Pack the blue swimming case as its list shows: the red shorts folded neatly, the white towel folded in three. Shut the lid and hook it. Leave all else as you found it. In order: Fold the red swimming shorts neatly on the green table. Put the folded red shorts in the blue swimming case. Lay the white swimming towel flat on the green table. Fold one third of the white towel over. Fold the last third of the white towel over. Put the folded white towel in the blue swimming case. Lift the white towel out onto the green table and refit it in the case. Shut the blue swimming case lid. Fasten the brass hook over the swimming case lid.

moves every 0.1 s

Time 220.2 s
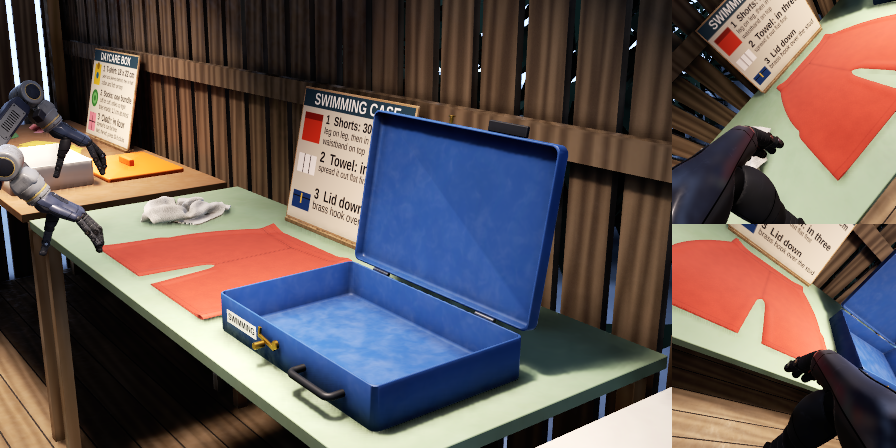C516 R351648712500600500595500530096t515488623i521606624m504606625r487607622l472604602e276654695 L329627814500600500405500469096t515512623i521394624m504394625r487393622l472396602e283618749

R499499500t500501500i500499500m500499500r500499500 L499500500t500499500i500501500m500501500r500501500
R498499501500498500500t500509501i500491501m500491500r500491500l500493504 L501500501500501500500t500491501i500509501m500509500r500509500l500507504
R497499503500494500500t500511501i500487501m500488500r500488500l500491505 L504501503500503500500t500489501i500513501m500512500r500512500l500509505
R497499504500491500500t500515501i500486501m500488500r500488500l501491504 L507503504500504500500t500485501i500514501m500512500r500512500l501509504
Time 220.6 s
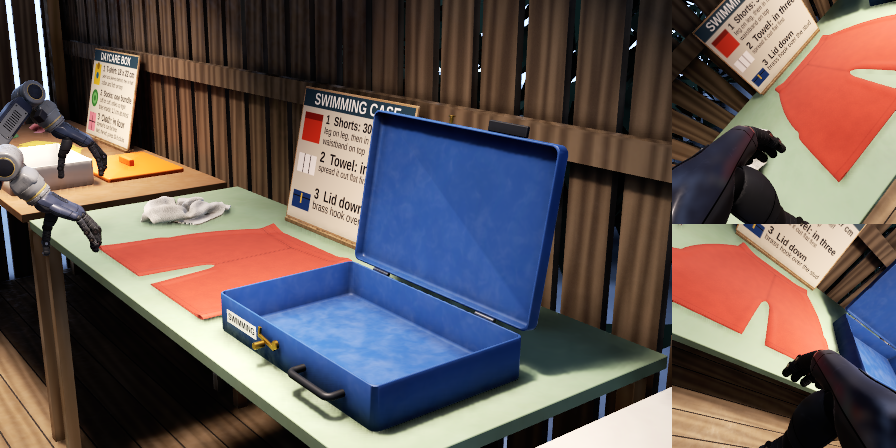C516 R350648713500600500593500536083t515497624i521595625m504597625r488597622l472597606e276654695 L330628814500600500404500472083t515503624i521405625m504403625r488403622l472403606e284618750

R496499505500490500500t500513500i500488500m500488500r500488500l501490504 L508504505500504500500t500487500i500512500m500512500r500512500l501510504
R496499505500489500500t500513500i500489500m500488500r500488500l500492503 L509503505500505499500t500487500i500512500m500512500r500512500l500508503
R495499505500488499500t500506500i500490500m500488500r500488500l500490502 L510503505500505499500t500494500i500510500m500512500r500512500l500510502
R495499506500487500500t500506500i500495500m500495500r500495500l500494500 L511504506500506500500t500494500i500505500m500505500r500505500l500506500
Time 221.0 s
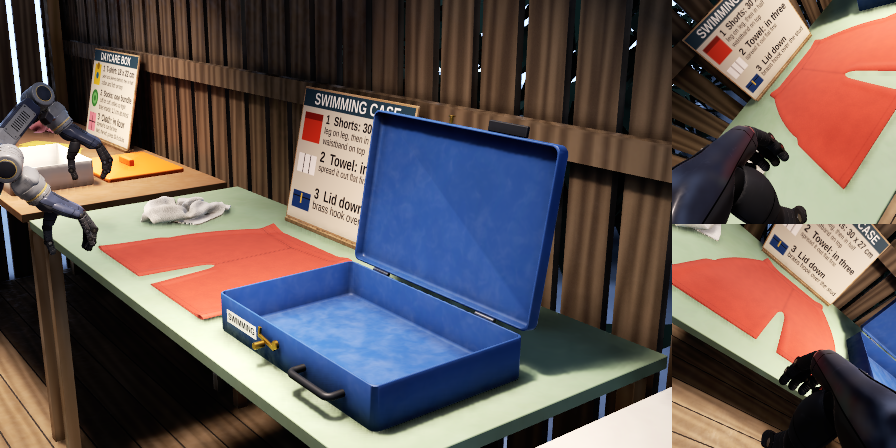C516 R349648715500600500585500552056t515510624i521581626m504582625r488582622l472585610e277654695 L335630817500600500402500479056t515490624i521419626m504418625r488417622l473415610e287618753

R495499506500486500500t500504500i500497500m500495500r500496500l500496500 L512505506500506500500t499500500i500500499r500504500l500504500
R495499507500486500500t500509500i500496500m500498500l500498500 L513505506500506499500t500490499i500504499m500501499l500502500
R494499507500485500500t500502500i500499500m500498500l500498500 L513505507500507500500t500497500i500501500m500503500l500502500
R494498507500484500500t500508499i500495499m500497499 L513505507500507500500t501492499i500505500
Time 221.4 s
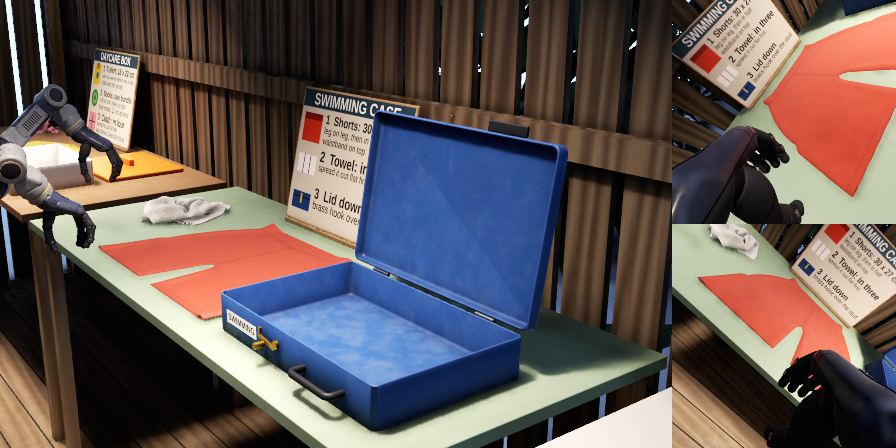C516 R347647718500600500571500570048t515516624i521578626m504580625r488580622l473582609e280653695 L341632820499600500401499490048t515484624i521421625m504420625r488420622l473418609e290617758

R494498507500484500500t500498500i500501500m500499500 L514505507500507499500t500502500i500499500e509495510
R494499508500484500500 L515505507500508499500i500499500
R494499508500483500500 L515505507500508500500
R494499507500483500500 L515506508500507500500
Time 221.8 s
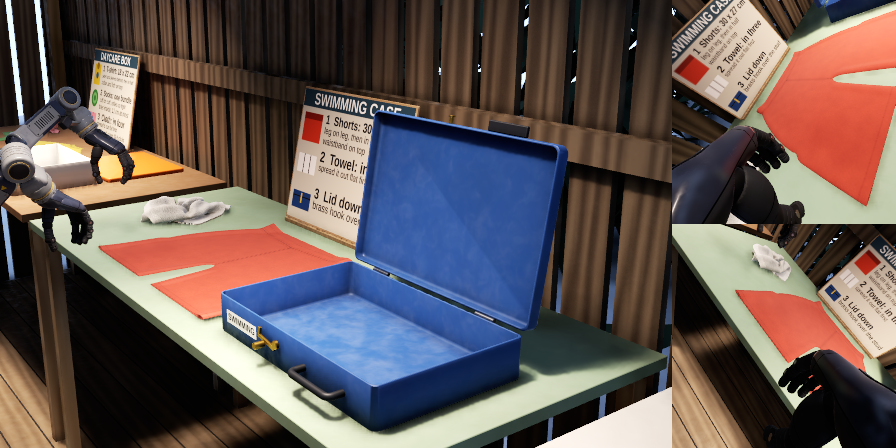C516 R344647721500600500551500586049t515515624i521579626m504579625r488580622l472582609e283653696 L348635823499600500400499501049t515485624i521421625m504421625r488420622l473418609e294615763

R494499508501483500500t500499500 L515506508500507499500
R494498508501482500500 L515506508500508499500
R494498508500482500500e512497490 L515505507500508500500
R494498508500483500500e513497479 L515505507500508500500
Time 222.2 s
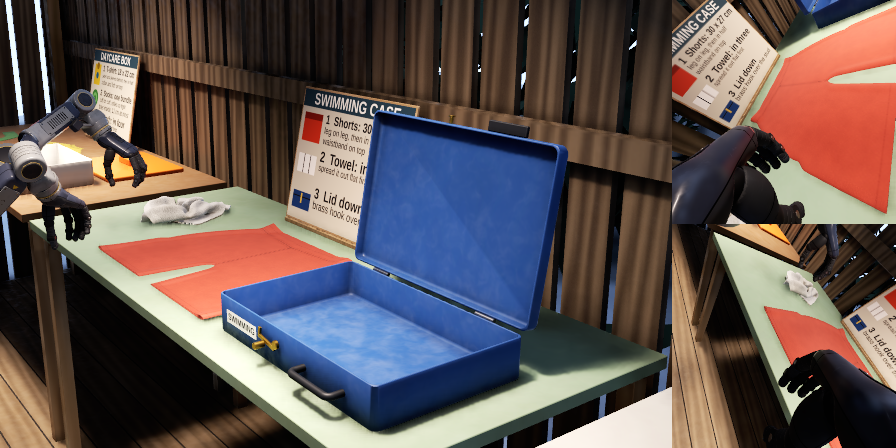C516 R342646725500600500526500597049t515515624i521579626m504579625r488580622l472582609e287651694 L356638826499600500401499514049t515485624i521421625m504421625r488420622l473418609e298614769

R494499507500483500500e512496477 L515505507500508499500
R494499507500483500500e513495480 L515505507500507499500
R494499508500483500500e513495483 L515506507500507500500
R494499508500484500500e513494485 L514506507500507500500
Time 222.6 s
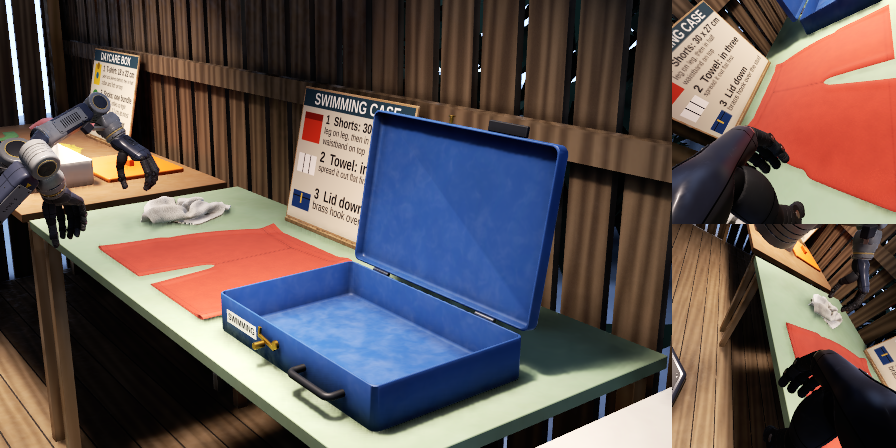C516 R340646728500600500500500600049t515515624i521579626m504579625r488580622l472582609e293650685 L363641829499600500403499525049t515485624i521421625m504421625r488420622l473418609e301612777

R494499507500485501500e512494487 L513505507500507499500
R494499506501485501500e512493489 L513504507500507499500
R494499506501485500500e512493490 L513504507500507499500
R495499506500486499500e512493491 L512504506500506499500
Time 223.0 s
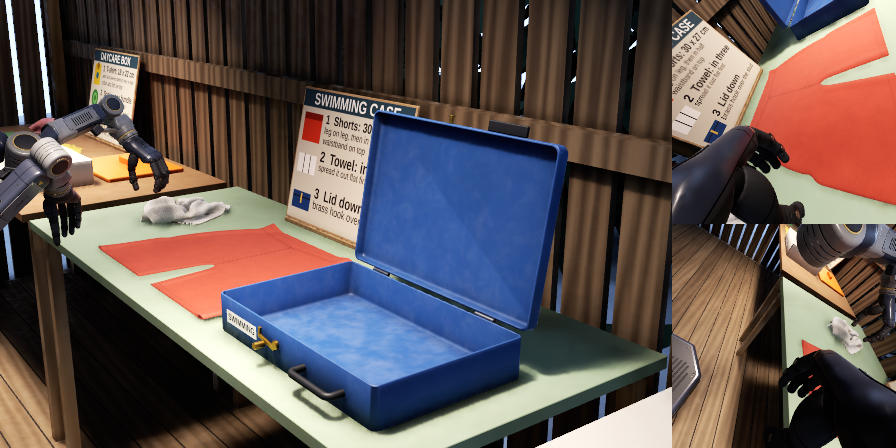C516 R338646731500600500477500597049t515515624i521579626m504579625r488580622l472582609e298647680 L369643832500600500406500535049t515485624i521421625m504421625r488420622l473418609e303609784

R495498506500487500500e512493493 L511504505500506500500
R495498506500488500500e512493494 L510504505500505500500
R496499505500489500500e511494495 L509503505500505499500
R496499504500490500500e509494496 L508502504500504499500
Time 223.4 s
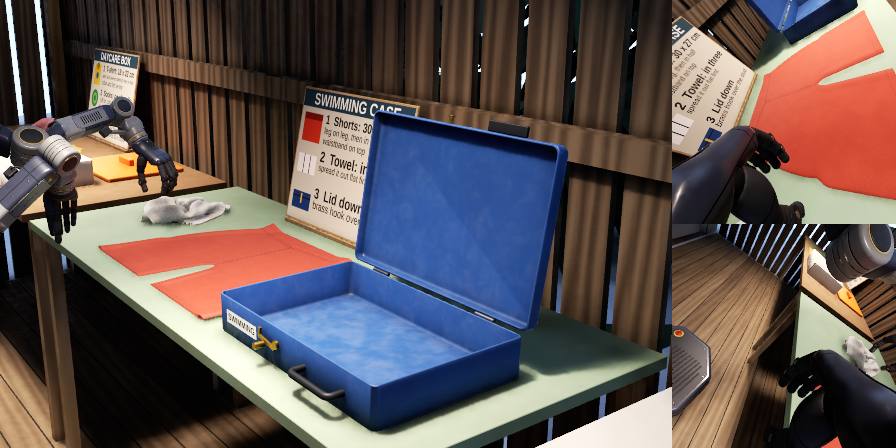C516 R336646733500600500460500592049t515515624i521579626m504579625r488580622l472582609e303644677 L374645835500600499410500543049t515485624i521421625m504421625r488420622l473418609e305607790

R496499504500491500500e508494497 L507502504500504500500
R497500503500494500500e506496498 L504502502
L501500501
hold
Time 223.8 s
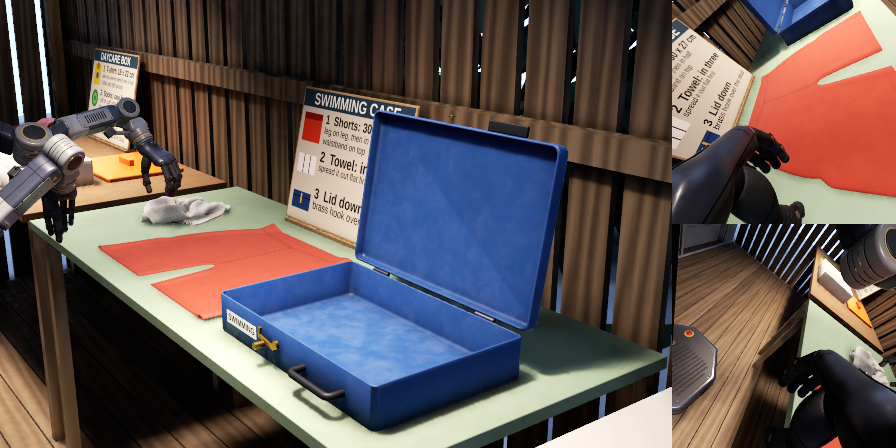C516 R336646734500600500453500588049t515515624i521579626m504579625r488580622l472582609e305642677 L376646836500600499411500545049t515485624i521421625m504421625r488420622l473418609e305605794

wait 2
R499499500
hold
R498498501 L498500500
hold
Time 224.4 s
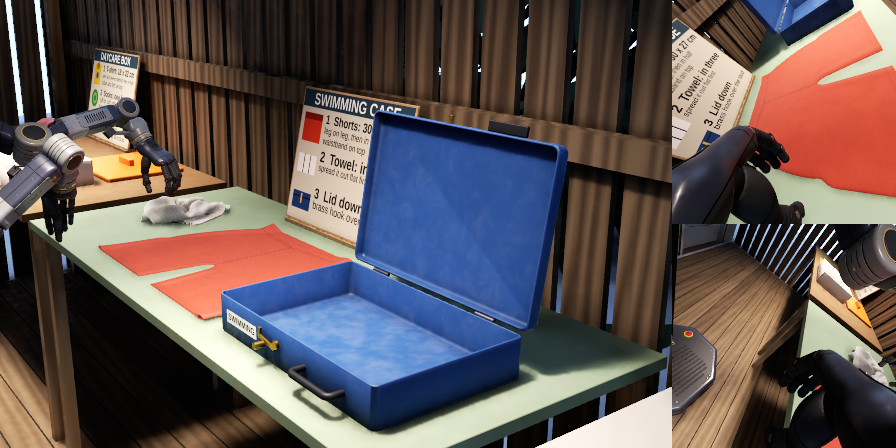C516 R335645734500600500453500588049t515515624i521579626m504579625r488580622l472582609e305642677 L376646836500600500411500545049t515485624i521421625m504421625r488420622l473418609e305605794

hold
hold
B502499499
B507498497
B514496494
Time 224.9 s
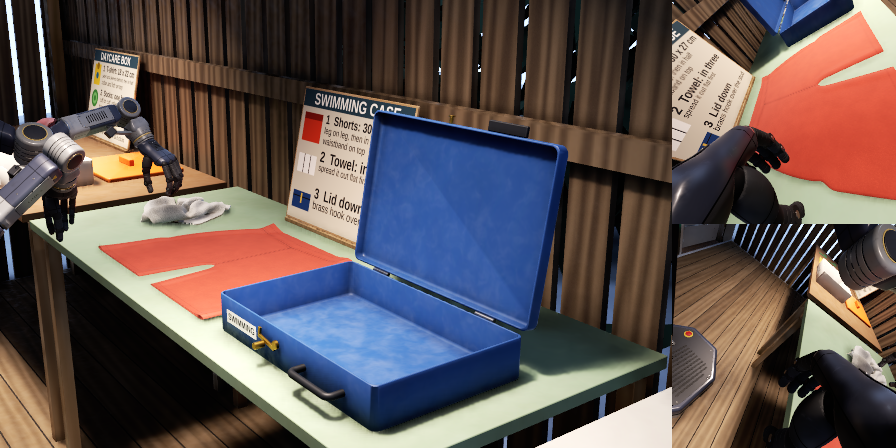C516 R336645734500600500454500589049t515515624i521579626m504579625r488580622l472582609e306642676 L377645835500600499411500546049t515485624i521421625m504421625r488420622l473418609e307605794

L501500500 B521494490
B527491487
B533489485
B538488483
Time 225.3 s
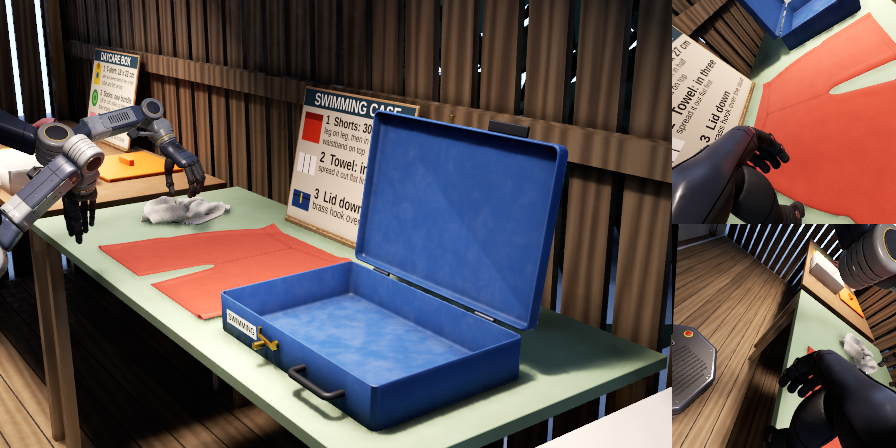C516 R351645729500600500458500591049t515515624i521579626m504579625r488580622l472582609e316642674 L396646829500600499413500549049t515485624i521421625m504421625r488420622l473418609e321605791

B542486480
B546485478
B550484476
B552483475
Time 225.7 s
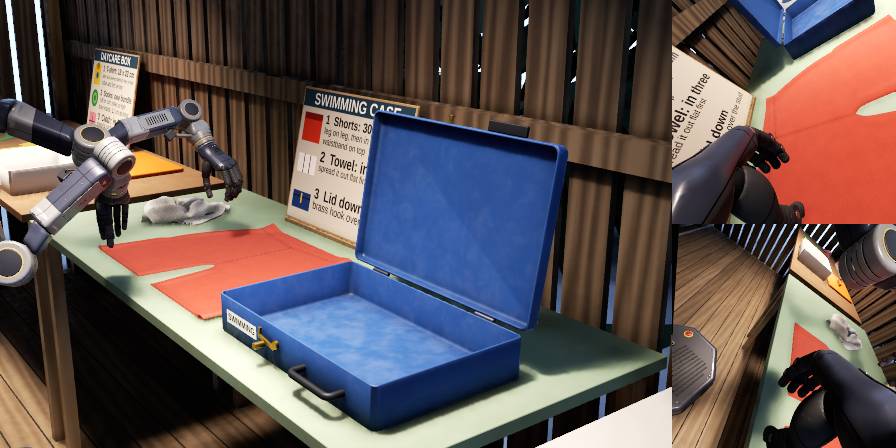C516 R372645721500600500464500593049t515515624i521579626m504579625r488580622l472582609e333642668 L424646817500600499417500555049t515485624i521421625m504421625r488420622l473418609e346605785

B554482475
B554482475
B554482474
B553482475
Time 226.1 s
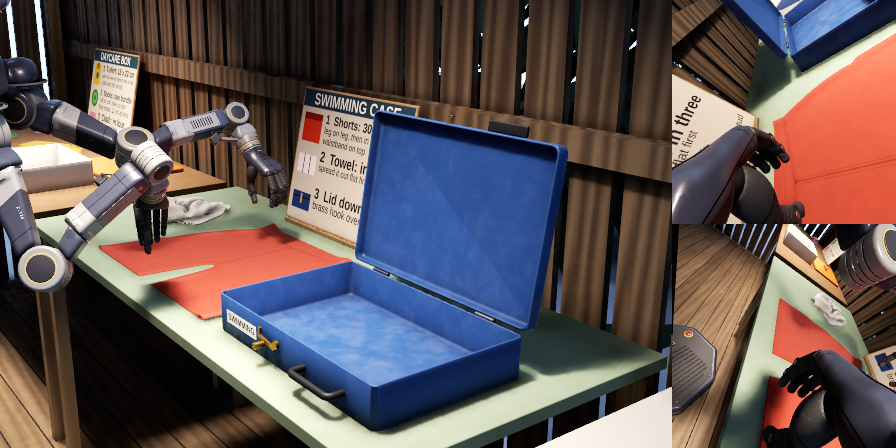C516 R396645709500600500472500596049t515515624i521579626m504579625r488580622l472582609e353642659 L456646801499600500421500562049t515485624i521421625m504421625r488420622l473418609e375605775

B552483476
B549484477
B546485478
B541486481
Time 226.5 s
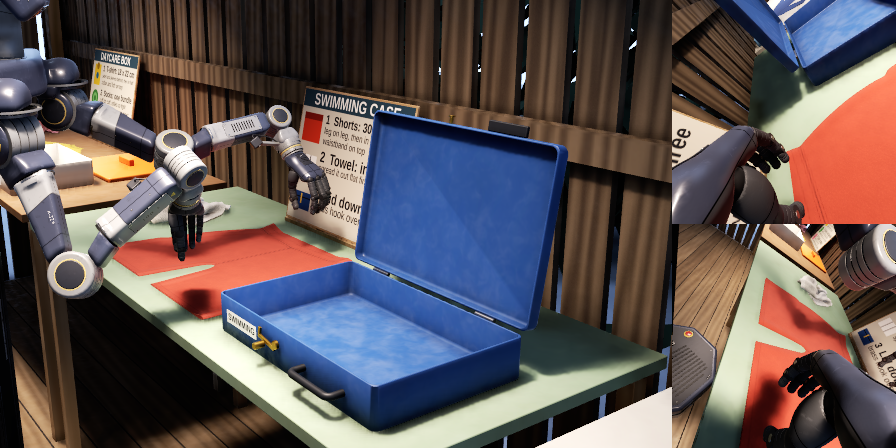C516 R417646697500600500478500598049t515515624i521579626m504579625r488580622l472582609e370642650 L482646784499600500426500567049t515485624i521421625m504421625r488420622l473418609e400605764

B536488483
B531490485
B525492488
B519494491
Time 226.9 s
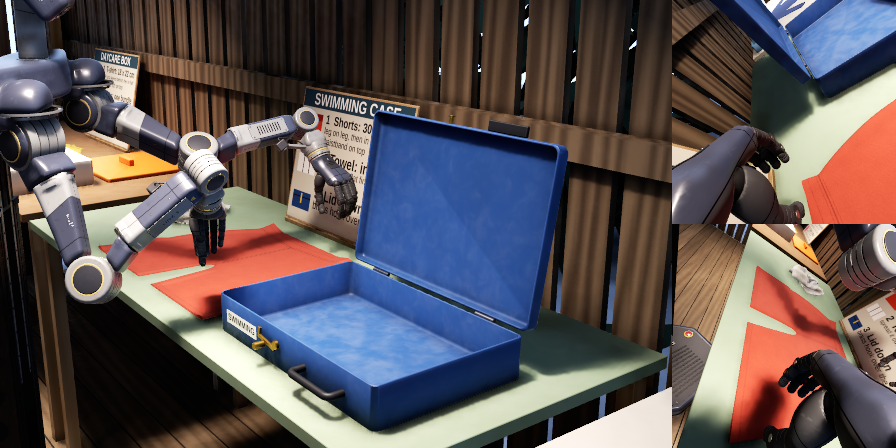C516 R427646689500600500482500598049t515515624i521579626m504579625r488580622l472582609e381642644 L496646774499600500429500570049t515485624i521421625m504421625r488420622l473418609e416605755

R498499501 B512497494
B505499498
hold
hold
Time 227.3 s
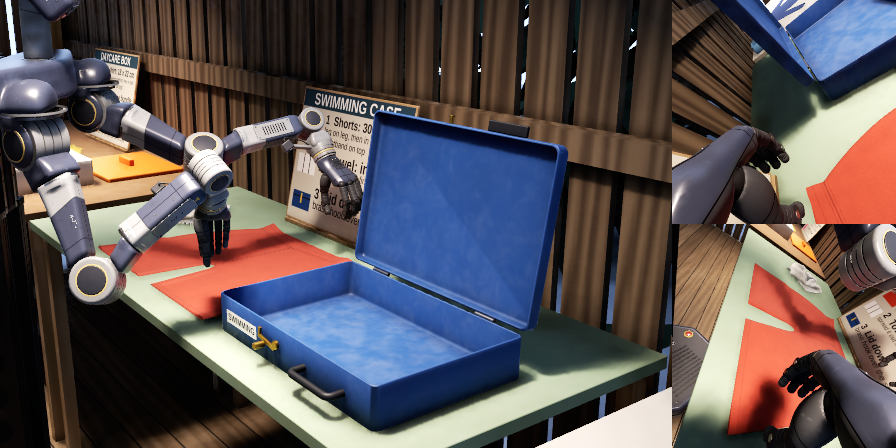C516 R430645688500600500483500599049t515515624i521579626m504579625r488580622l472582609e383642643 L499645772500600500429500571049t515485624i521421625m504421625r488420622l473418609e420605754

hold
hold
hold
hold
